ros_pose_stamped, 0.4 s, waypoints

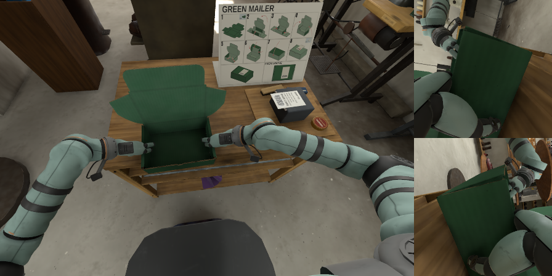R 464 -78 25, 50 23 -84, -12 97 20, 5, tips 14 32 103, 17 50 104, 4 50 105. L 465 145 24, 48 -22 -85, 10 97 -20, 5, tips 15 -30 105, 18 -47 106, 3 -47 105. Base. Head -8 46. Camera 201 -11 533, 48 -10 -87, -13 -99 4
right_pose: {position: {x: 0.4641, y: -0.0776, z: 0.0252}, orientation: {x: -0.031, y: 0.958, z: 0.113, w: 0.263}}
right_gripper: {position: 0.0054}
right_thumb: {thumb_x: 0.0136, thumb_y: 0.0322, thumb_z: 0.1029}
right_index: {index_x: 0.0172, index_y: 0.0500, index_z: 0.1043}
right_middle: {middle_x: 0.0039, middle_y: 0.0504, middle_z: 0.1050}
left_pose: {position: {x: 0.4649, y: 0.1452, z: 0.0245}, orientation: {x: 0.025, y: 0.961, z: -0.110, w: 0.252}}
left_gripper: {position: 0.0048}
left_thumb: {thumb_x: 0.0154, thumb_y: -0.0296, thumb_z: 0.1045}
left_index: {index_x: 0.0182, index_y: -0.0467, index_z: 0.1056}
left_middle: {middle_x: 0.0034, middle_y: -0.0472, middle_z: 0.1052}
base: {forward: 0.0000, left: 0.0000, turn_left: 0.000}
head: {pan: -0.139, tilt: 0.802}

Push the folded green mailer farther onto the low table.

right_pose: {position: {x: 0.5034, y: -0.0787, z: 0.0246}, orientation: {x: -0.032, y: 0.954, z: 0.116, w: 0.275}}
right_gripper: {position: 0.0003}
right_thumb: {thumb_x: 0.0156, thumb_y: 0.0552, thumb_z: 0.0919}
right_index: {index_x: 0.0172, index_y: 0.0340, index_z: 0.0974}
right_middle: {middle_x: 0.0039, middle_y: 0.0404, middle_z: 0.1010}
left_pose: {position: {x: 0.5059, y: 0.1446, z: 0.0248}, orientation: {x: 0.037, y: 0.954, z: -0.117, w: 0.273}}
left_gripper: {position: 0.0000}
left_thumb: {thumb_x: 0.0164, thumb_y: -0.0586, thumb_z: 0.0895}
left_index: {index_x: 0.0162, index_y: -0.0267, index_z: 0.0956}
left_middle: {middle_x: 0.0044, middle_y: -0.0382, middle_z: 0.1002}
base: {forward: 0.0001, left: 0.0000, turn_left: 0.000}
head: {pan: -0.136, tilt: 0.801}
